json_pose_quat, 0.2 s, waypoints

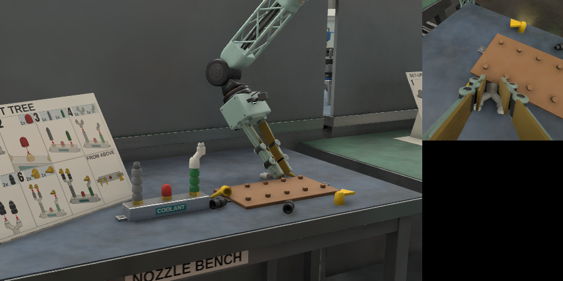R 612 507 837, -59 -22 -77, -35 94 0, 32. Base. Camera -731 1467 1263, 86 -47 -21, -48 -88 1
{"arm": {"position": [0.612, 0.507, 0.837], "rotation": [0.331, 0.166, -0.927, 0.059], "gripper": 0.032}, "base": [0.000, 0.000, 0.000]}

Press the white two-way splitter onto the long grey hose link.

{"arm": {"rotation": [0.331, 0.166, -0.927, 0.060], "gripper": 0.001}}
